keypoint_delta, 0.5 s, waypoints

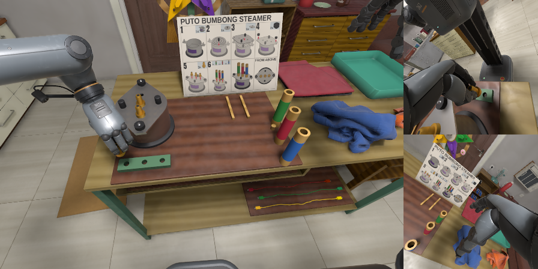R 352 165 391, 0 100 0, -6 0 100, 96, tips 17 -13 122, 29 106 123, 6 107 125, -18 107 121. L -236 415 302, 0 100 1, -69 -1 73, 9, tips 16 -34 123, 25 -61 125, 6 -59 124, -13 -53 121. Camera 1327, 0 77 64, 100 0 0

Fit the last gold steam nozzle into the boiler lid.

R500500500 L507407559505501489496501507t502487496i499510496m500504498r500499500
